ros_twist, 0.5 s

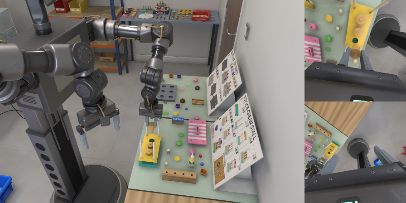R 415 -260 436, 0 0 -100, -47 -88 0, 110. L 455 104 171, -1 0 -100, -98 -18 1, 30. Base. Camera 767 -727 1019, -27 74 -62, 94 33 -2

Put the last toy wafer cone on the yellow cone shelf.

right_twist: {linear: {x: 0.000, y: 0.000, z: 0.000}, angular: {x: 0.00, y: 0.00, z: 0.00}}
right_gripper: {position: 0.110}
left_twist: {linear: {x: 0.000, y: 0.000, z: -0.086}, angular: {x: 0.00, y: 0.00, z: 0.00}}
left_gripper: {position: 0.000}
cmd_vel: {linear: {x: 0.000, y: 0.000}, angular: {z: 0.000}}
